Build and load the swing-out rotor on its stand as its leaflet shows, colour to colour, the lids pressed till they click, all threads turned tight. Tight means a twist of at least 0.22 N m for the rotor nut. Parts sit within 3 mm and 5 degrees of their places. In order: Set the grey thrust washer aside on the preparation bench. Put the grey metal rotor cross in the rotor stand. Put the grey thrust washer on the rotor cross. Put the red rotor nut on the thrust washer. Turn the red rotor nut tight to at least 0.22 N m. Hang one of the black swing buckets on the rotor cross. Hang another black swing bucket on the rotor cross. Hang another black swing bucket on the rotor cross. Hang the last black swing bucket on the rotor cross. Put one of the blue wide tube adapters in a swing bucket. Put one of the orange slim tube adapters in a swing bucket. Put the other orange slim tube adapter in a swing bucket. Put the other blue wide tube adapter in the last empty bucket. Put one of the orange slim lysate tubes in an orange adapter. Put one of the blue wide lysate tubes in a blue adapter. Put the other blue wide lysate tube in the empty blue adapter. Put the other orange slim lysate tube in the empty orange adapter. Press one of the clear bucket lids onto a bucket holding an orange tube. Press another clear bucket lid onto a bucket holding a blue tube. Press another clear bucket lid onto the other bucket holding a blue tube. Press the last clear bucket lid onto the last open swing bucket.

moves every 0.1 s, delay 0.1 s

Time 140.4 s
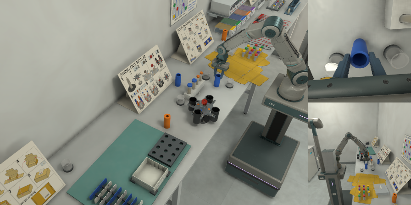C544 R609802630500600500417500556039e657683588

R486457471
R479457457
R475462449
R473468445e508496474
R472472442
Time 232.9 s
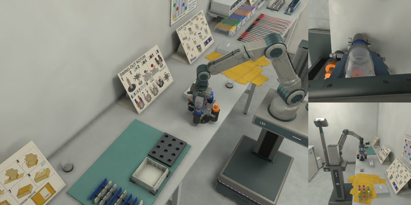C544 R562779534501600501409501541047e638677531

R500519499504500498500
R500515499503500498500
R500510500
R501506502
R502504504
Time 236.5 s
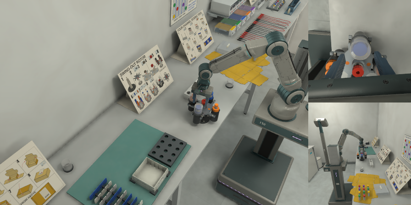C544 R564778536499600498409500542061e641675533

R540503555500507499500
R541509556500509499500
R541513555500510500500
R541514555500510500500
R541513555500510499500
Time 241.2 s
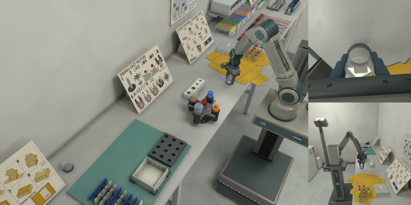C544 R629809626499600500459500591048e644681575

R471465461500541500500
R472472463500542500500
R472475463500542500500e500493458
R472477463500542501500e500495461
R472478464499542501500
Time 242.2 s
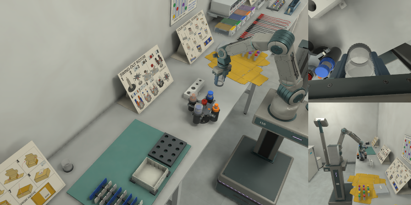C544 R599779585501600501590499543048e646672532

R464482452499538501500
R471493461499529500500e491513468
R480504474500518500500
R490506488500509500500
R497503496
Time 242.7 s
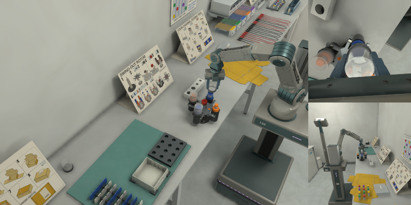C544 R586775567501600500600499495048e644677515

hold
hold
hold
hold
R499506501499500501500
R499513502497500502500
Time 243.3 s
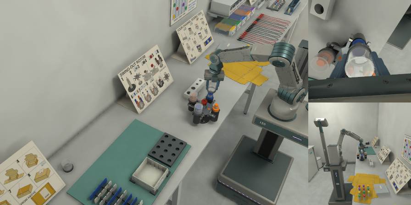C544 R585776566501600500600499493048e643677514

R499519503496500503500
R500520502496500503500
R501519501497500503500
R501517501497500502500
R501513501
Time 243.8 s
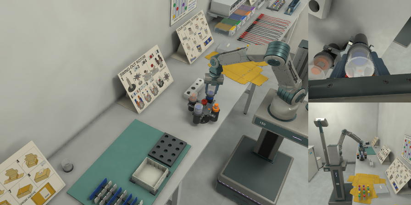C544 R585784567496600494600503492048e639679518

R500509499
R498505497
R498503496
R498502498501500499500
R499502499503500498500
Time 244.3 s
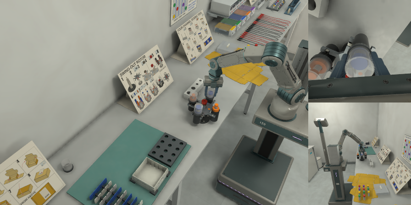C544 R584789566496600493600504492048e637680519

R500501501505500497500
R501501501506500497500
hold
R501500500501500499500
hold
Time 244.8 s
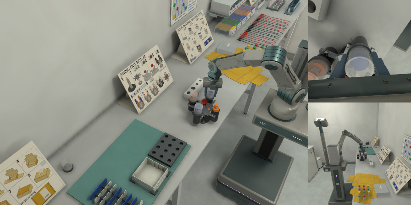C544 R584790566500600500600500492048e636682515

hold
R500502500
R500505501
R500507501
R500506500
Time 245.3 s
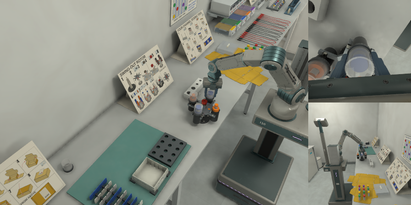C544 R585791567500600499600500493048e635683515

R500506500
R500506500
R500508500
R500509500
hold
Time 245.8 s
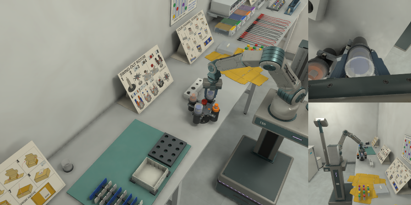C544 R585792567500600499600500492048e634683515

hold
R500504500
R500501500501500500512
R500500500
hold
R500499500
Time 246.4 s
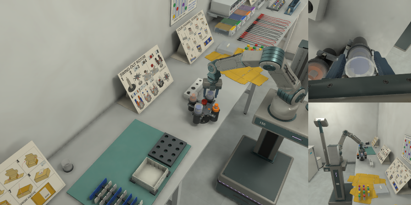C544 R585792567501600499600499492060e634683515

R500497500
R500487500
R500475500
R500463500
R499458500e519489498
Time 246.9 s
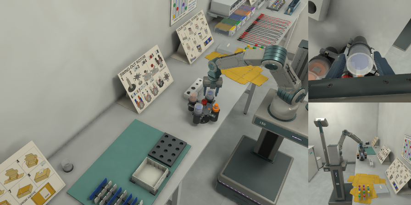C544 R585787567500600500600500492060e637681515

R496462503
R493471504
R495484504
hold
hold
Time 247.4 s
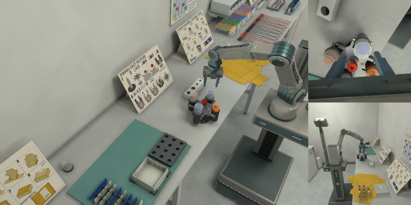C544 R582771568500600499600500492060e643677515

hold
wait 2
B501500500
B505500500
B510500500
B517500500
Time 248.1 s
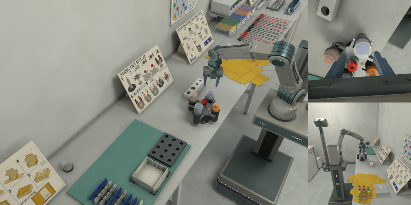C544 R582770568500600499600500492060e643677515

B522500500
B528500500
B533500501
B538500501
B543500501
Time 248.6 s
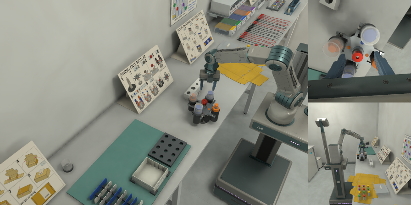C544 R575770558500600499600500492060e636677505

B548500500
B552500500
B556500500
B560500500
B564500501
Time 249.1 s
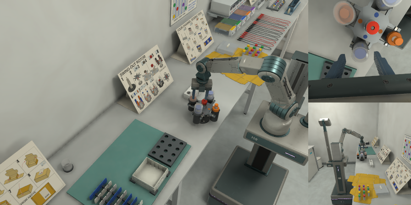C544 R563771539500600499600500493060e622677484

B567500501
B570500501
B572500500
B574500500
B576500501
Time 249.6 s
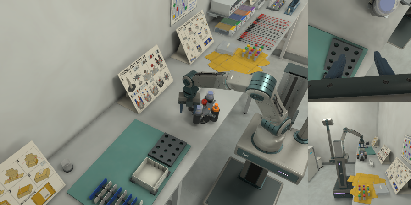C544 R542771507500600499600500493060e602677455

B577500501
B578500501
B578500500
B578500501
B578500501
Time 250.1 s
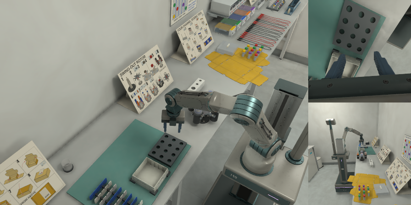C544 R521771477500600499600500493060e580677421

B577500501
B575500500
B573500500
B572500500
B569500501
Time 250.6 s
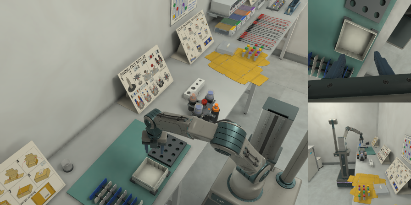C544 R499771444500600499600500493060e558677388

B566500501
B562500501
B559500500
B555500500
B551500500
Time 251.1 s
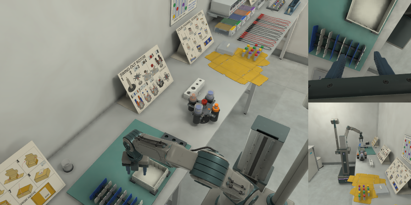C544 R478771412500600500600500493060e539677360

B547500500
B542500501
B536500501
B531500500
B526500500
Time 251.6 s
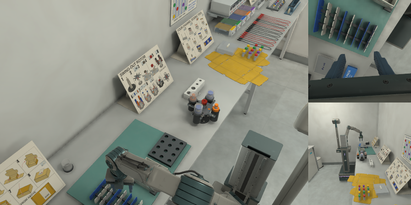C544 R465771393500600500600500494060e526677340

B521500500
B514500500
B509500500
hold
hold
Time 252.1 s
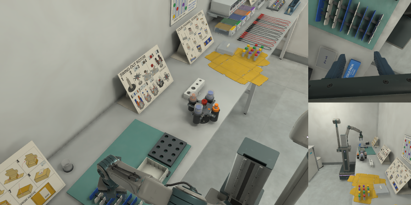C544 R460771385500600500600500494060e521677332

hold
hold
hold
R491501510502497500511
R480502522503492500500
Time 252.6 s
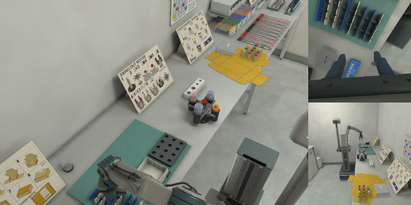C544 R460771384500600499600500494060e521677332

R466508535506486500500
R458515544509480500500
R453520548512475502500
R452521549513471503500
R451520549513469505500
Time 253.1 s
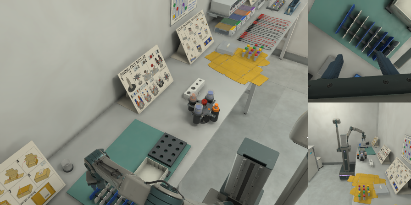C544 R442776402498599512598500521071e504687340

R450520549513467507500e475522530
R450521549513467509500
R450521548512467510500
R449521547511468511500
R450522546509470512500
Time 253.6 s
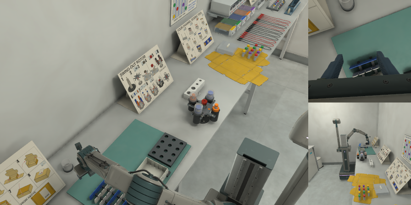C544 R417787427475593525571500571071e491698357

R451523544507473511500
R454523541505477510500
R464522531503483508500
R477518520502489506500
R489509509
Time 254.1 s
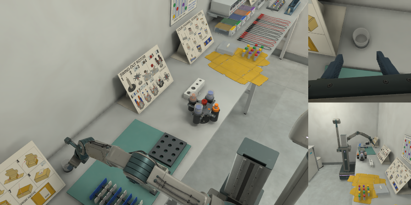C544 R393799448450585518534500594071e486715387

hold
hold
R500499500
R499501500
R495507502
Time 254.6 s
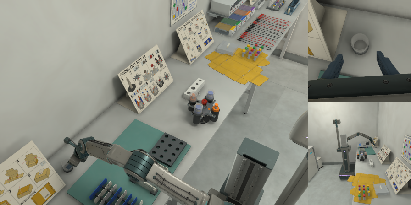C544 R390802450447583517530500595071e486719391

R490513504
R486521505
R484525505500499500500
R484525504
R486521505
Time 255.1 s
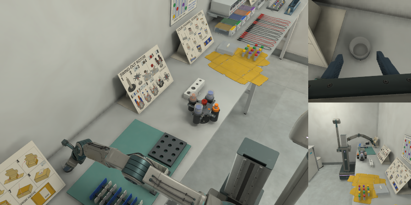C544 R386808452447583517530500595071e483730394

R489516503
R492512502
R495507501
R497504501
hold
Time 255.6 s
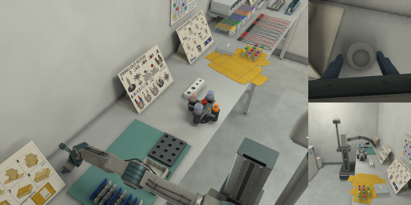C544 R380817454447583516529500596071e481743397

R500501500
hold
R500500500500500500470
hold
hold
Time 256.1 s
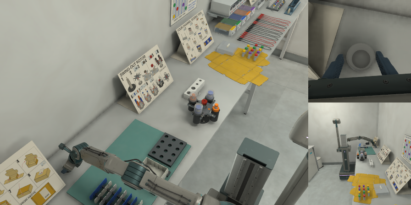C544 R379818454446583516529500596053e481744397

hold
hold
R500500500500500500493
R500500500500500500504
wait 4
R501488500
R502475499
R503457498
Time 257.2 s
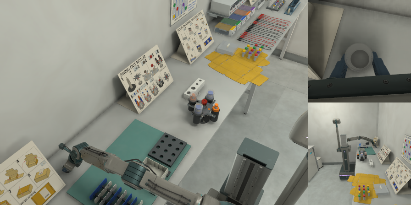C544 R379817454447583516529500596047e481743397

R505448497
R505441496
R506440495
R506440495e507469488
R506444497
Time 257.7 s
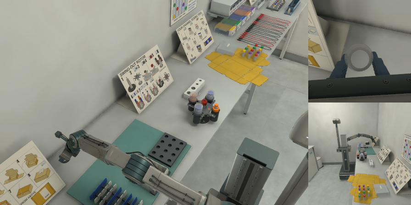C544 R382790452446583516529500596047e484725394

R504456497
R503470498
R502486499
hold
R500500500
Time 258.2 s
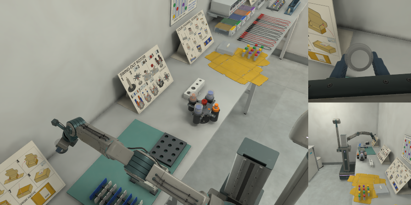C544 R384770451446583516529500596047e487717391

hold
hold
B495500500
B488500500
B478500500
B469500500
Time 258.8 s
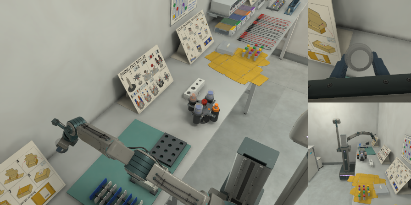C544 R385771453447583516529500596047e488717392

B460500501
B452500501
B445500501
B440500501
B435500501
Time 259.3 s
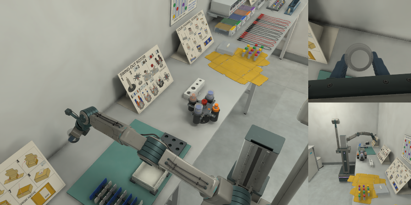C544 R395771468446583516529500596047e499717410

B431500501
B428500501
B427500501
B427500501
B428500501
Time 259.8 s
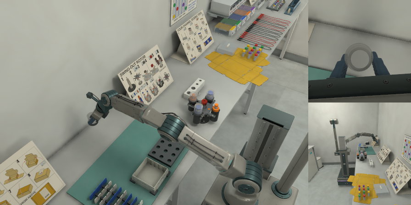C544 R416771500446583516529500596047e519717440

B430500501
B433500501
B437500501
B443500501
B450500501
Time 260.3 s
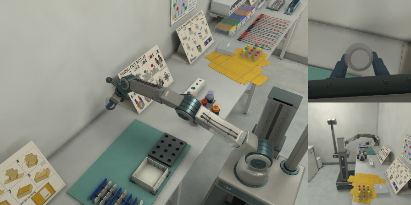C544 R435771529446583516528500596047e539717469

B458500501
B466500501
B474500501
B483500500
hold
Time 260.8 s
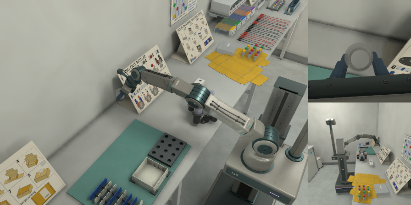C544 R446770545446583515528500596047e550717486

hold
hold
R513496500500499500500 B499500500
R530492500500498500500
R549490498500497500500
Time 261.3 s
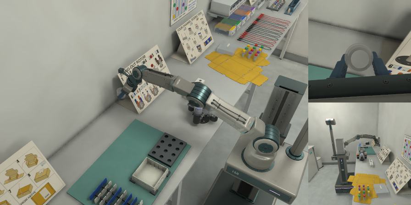C544 R447771547446583515528500596047e552715487

R562495497500495500500
R568500496500493499500
R571501496499493499500
R570502495499492499500
R570502495499491499500
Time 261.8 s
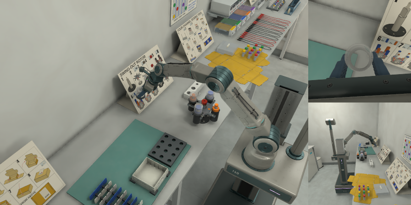C544 R479768546444582510518500598047e572688485

R570502496499491499500
R570502496499491499500
R570503496500490499500
R571502496500490499500
R571502496499490499500
